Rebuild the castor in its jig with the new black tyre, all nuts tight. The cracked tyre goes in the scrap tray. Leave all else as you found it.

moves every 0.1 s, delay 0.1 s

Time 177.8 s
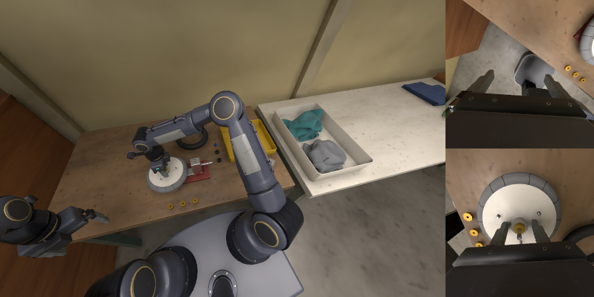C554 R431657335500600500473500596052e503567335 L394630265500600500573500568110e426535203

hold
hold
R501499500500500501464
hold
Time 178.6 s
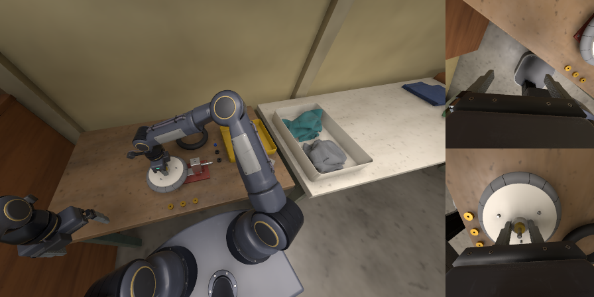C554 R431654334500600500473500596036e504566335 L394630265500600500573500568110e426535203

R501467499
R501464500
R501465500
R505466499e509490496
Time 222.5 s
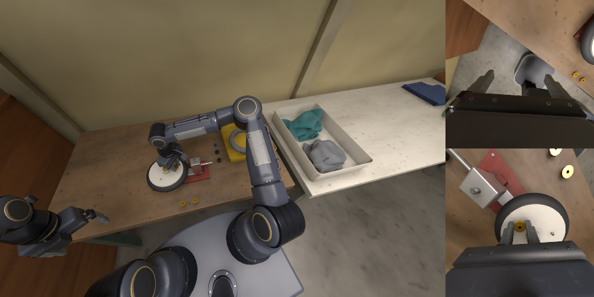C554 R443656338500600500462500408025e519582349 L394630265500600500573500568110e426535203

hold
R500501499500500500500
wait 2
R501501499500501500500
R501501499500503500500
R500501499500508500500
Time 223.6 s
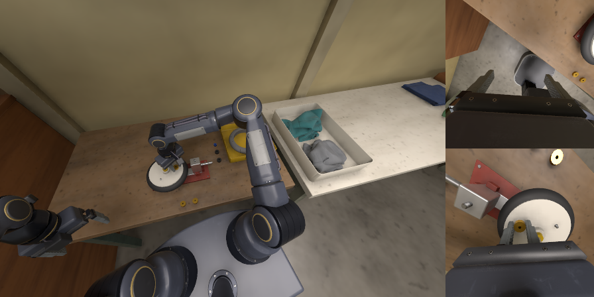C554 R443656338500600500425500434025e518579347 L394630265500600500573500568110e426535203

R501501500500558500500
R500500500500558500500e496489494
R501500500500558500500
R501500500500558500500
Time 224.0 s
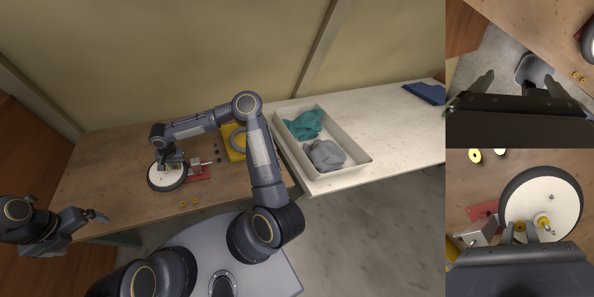C554 R443656338499600499401499512025e518574345 L394630265500600500573500568110e426535203

R501500500501557499500
R501500499501557499500e494489492
R501500500500558499500
R501500500500558500500
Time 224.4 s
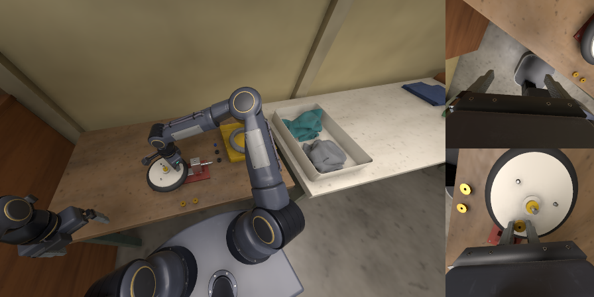C554 R443656338500600500443500582025e516568341 L394630265500600500573500568110e426535203

R501500499500557500500
R501500499500558500500
R501500499500558500500e494489490
R501500500500558500500
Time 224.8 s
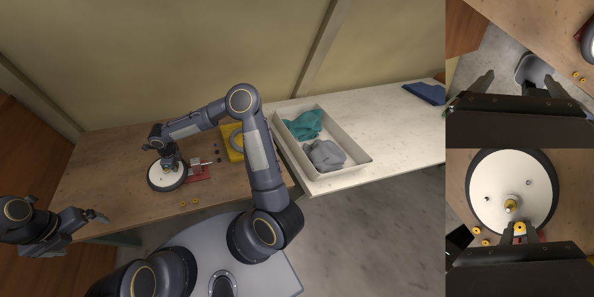C554 R443656338500600500522500598025e513563337 L394630265500600500573500568110e426535203

R501500500500558500500
R501500500500558500500
R501500499500558500500
R501500499501557499500e492491488
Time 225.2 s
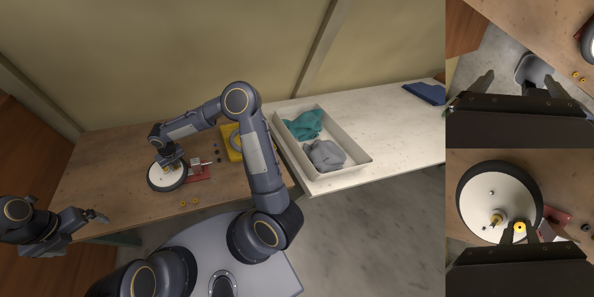C554 R443656338499600499588501548025e510557331 L394630265500600500573500568110e426535203

R501500499500557499500
R501501500500558500500
R501501499500557500500
R501501499500557499500
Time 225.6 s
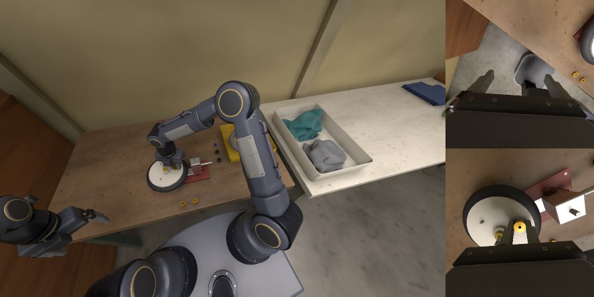C554 R443656338499600500594501467025e507553325 L394630265500600500573500568110e426535203

R501501499500553499500
R501501499501534500500
R501501499501512500500
hold
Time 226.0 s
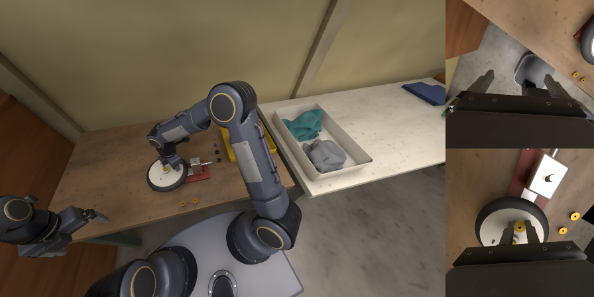C554 R443656338499600500566501425025e504551321 L394630265500600500573500568110e426535203

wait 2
R501501499500499500510
R501501499500497500508
R501501499500491500500
R501501499500482500500e503505508
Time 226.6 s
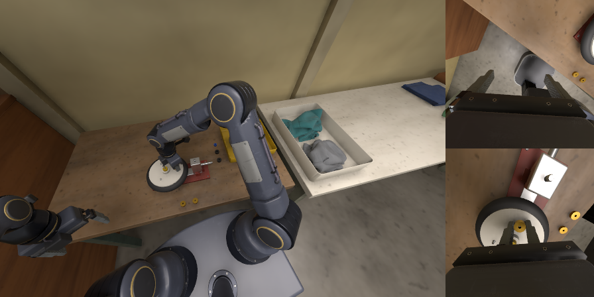C554 R443656338499600500569500428031e504551321 L394630265500600500573500568110e426535203

R501500499500466500500
R501499499500452500500
R501499499500443500500
R501499499500442500500e509511516
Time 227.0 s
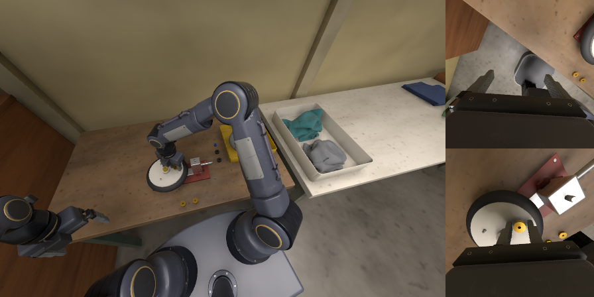C554 R443656338500600500598500483033e507554326 L394630265500600500573500568110e426535203

R501499500501443500500
R501499500501443500500
R500499499500442500500e508512515
R501499499500443500500
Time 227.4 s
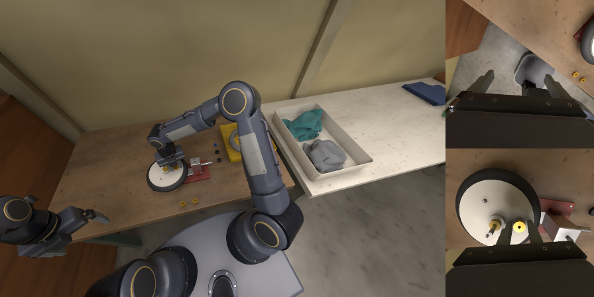C554 R443656338500600500578500562033e511559332 L394630265500600500573500568110e426535203

R501500500500444500500
R501500499500443500500
R501499499500442500500e507515513
R501499499500443500500
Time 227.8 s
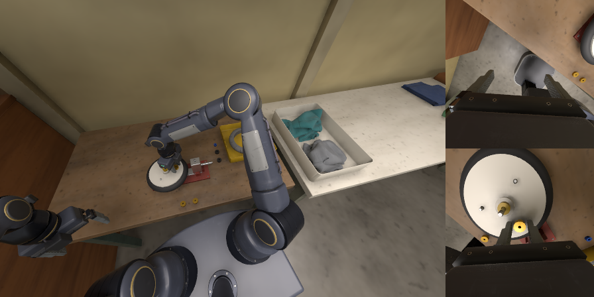C554 R443656338500600500508500600033e514564337 L394630265500600500573500568110e426535203

R501500500500442500500
R501499500501443500500
R501499499501443500500e505513510
R501499499500444500500
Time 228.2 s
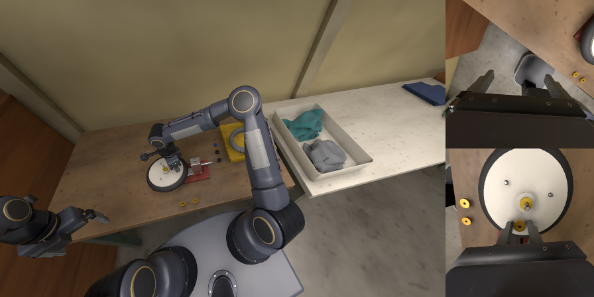C554 R443656338500600501430499571033e516569342 L394630265500600500573500568110e426535203

R501500500500444500500
R501500499500443500500e503515509
R501499499500442500500
R501499499500442500500
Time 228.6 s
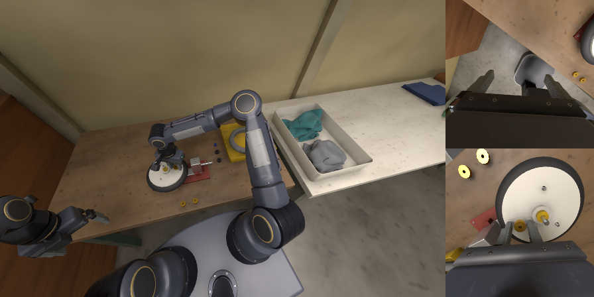C554 R443656338500600500400500496033e518575345 L394630265500600500573500568110e426535203

R501499500500443500500
R501500499500444500500e502514507
R501500499500442500500
R501500500500446500500
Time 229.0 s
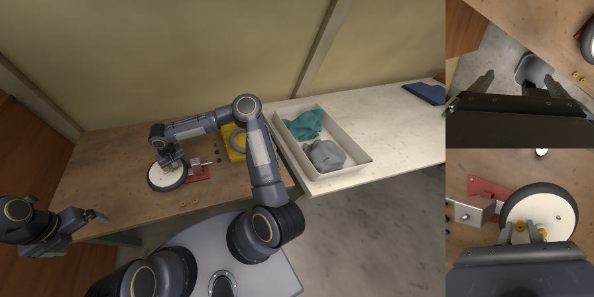C554 R443656338500600500435500424033e519580348 L394630265500600500573500568110e426535203

R500499500500466501500
R501499499500487501500
R501499499
hold
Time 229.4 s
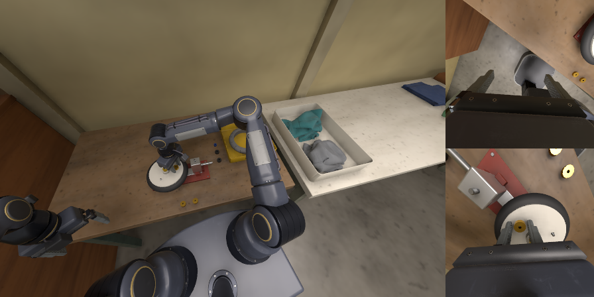C554 R443656338500600500462500408033e519582349 L394630265500600500573500568110e426535203

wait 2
R501500499500501500467
R501500499500503500500
R501499499500509500500e499502500
R501499500500517500500
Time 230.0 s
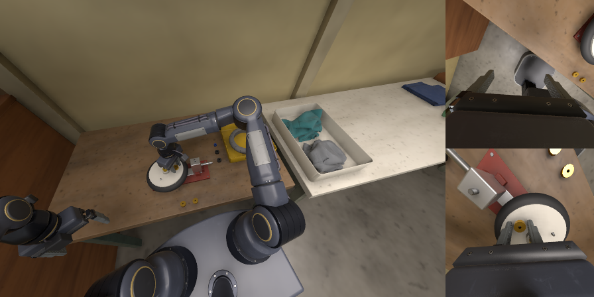C554 R443656338500600500459500409029e519582348 L394630265500600500573500568110e426535203

R501499500500533500500
R501499500500548500500
R501499500500556500500e497489495
R501499500500557500500
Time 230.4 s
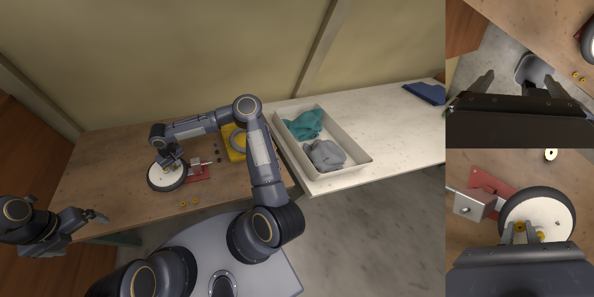C554 R443656338500600500418499443024e518578347 L394630265500600500573500568110e426535203

R501499500500558500500
R501499500501558500500e496488493
R501499499501558499500
R501499500500558500500
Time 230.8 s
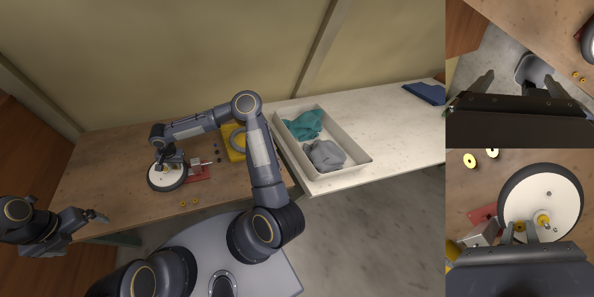C554 R443656338500600500401500512024e517574345 L394630265500600500573500568110e426535203

R502499500500556500500
R502499500500558500500e496488492
R502499499500557500500
R502499499500557500500
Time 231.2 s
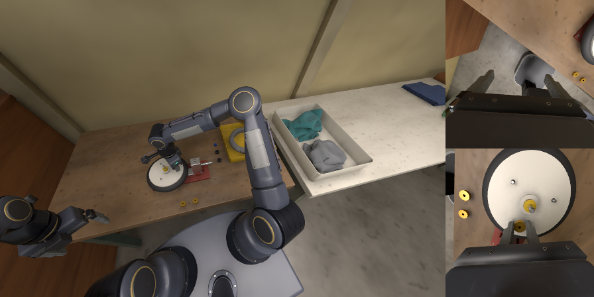C554 R443656338499600500451500587024e515567340 L394630265500600500573500568110e426535203

R501499499500558500500
R501499499500557500500e494490490
R501499499500557500500
R501499499499557500500
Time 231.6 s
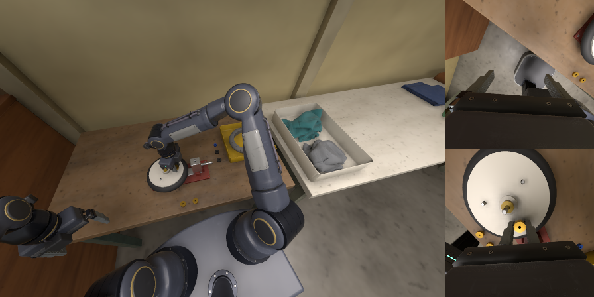C554 R443656338500600501533500594024e513562336 L394630265500600500573500568110e426535203

R501499499499558500500
R501499500500557500500
R501499499500557500500e493490488
R501499499500557500500
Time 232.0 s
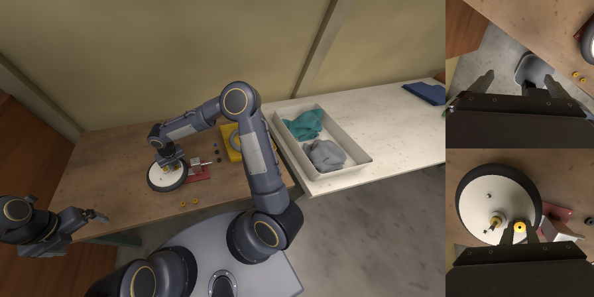C554 R443656338500600500592500539024e509557330 L394630265500600500573500568110e426535203

R501499499500557500500
R501499499500558500500
R501499499500558500500e492491486
R501499500501553500500
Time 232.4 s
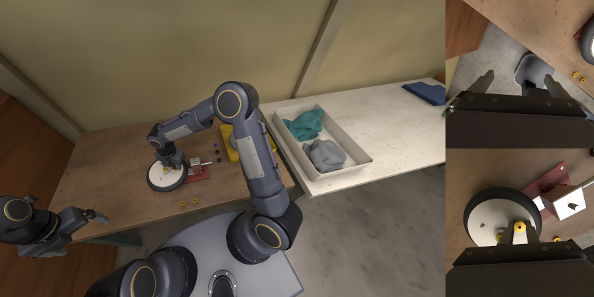C554 R443656338500600500591500458024e506553324 L394630265500600500573500568110e426535203

R501499500501535500500
hold
R501499500500502501500
hold
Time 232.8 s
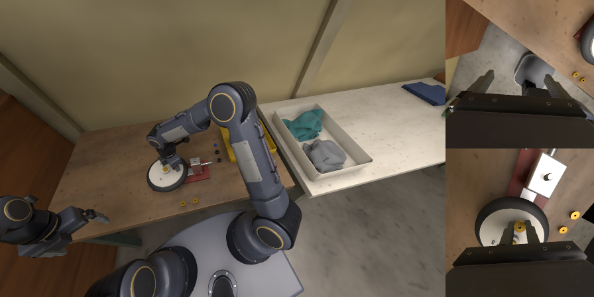C554 R443656338500600500566500425024e504551321 L394630265500600500573500568110e426535203

hold
hold
R500499500500499500510
R500499500500497500509
R501499499501492501500
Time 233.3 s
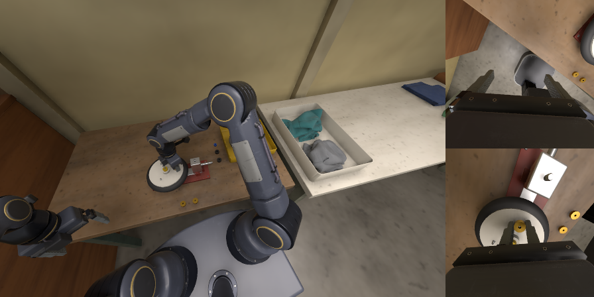C554 R443656338500600500567499426024e504552322 L394630265500600500573500568110e426535203

R501499499501484501500
R501499499500467500500
R502500500500452499500e509510516
R501500499500444500500
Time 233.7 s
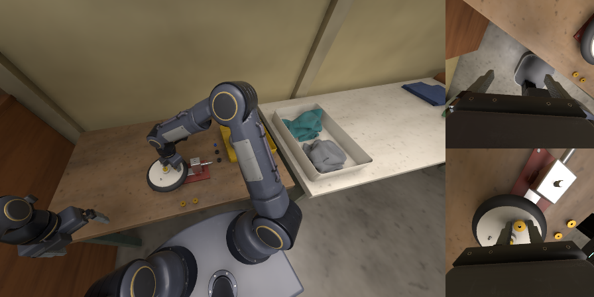C554 R443656338500600500588500453033e507553325 L394630265500600500573500568110e426535203

R501500500500442500500
R501499499500443500500 L501499499
R501499499500444500500
R501499499500443500500e508513515
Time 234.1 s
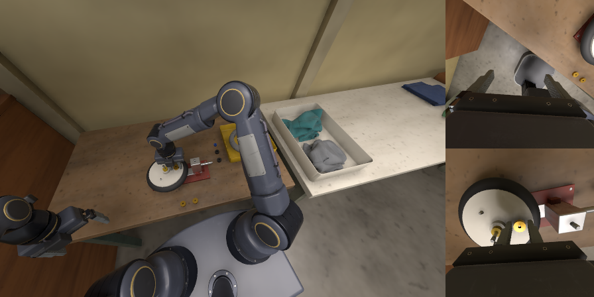C554 R443656338500600500594500533033e510557331 L394630265500600500573500568110e426535203

R501500499500442500500
R501500500500443500500
R501500499500442500500
R501499500500442500500e507514513
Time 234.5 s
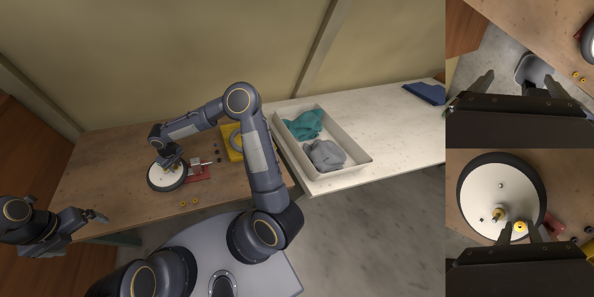C554 R443656338500600500538500593033e513563336 L394630265500600500573500568110e426535203

R501499500500443500500
R502500500500442500500
R501499499501443500500
R501499499501442500500e505514510
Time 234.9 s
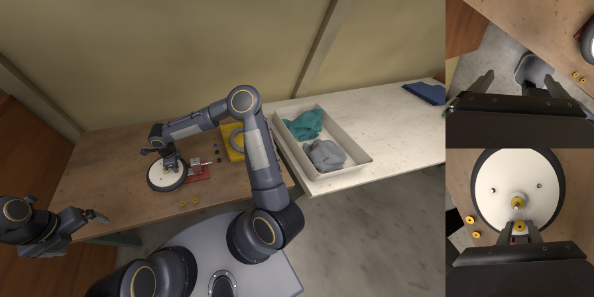C554 R443656338500600500466500594033e515567340 L394630264500600500573500568110e426535203

R501499499500442500500
R501500500500443500500
R501500499500444500500
R501500499500442500500e503515509
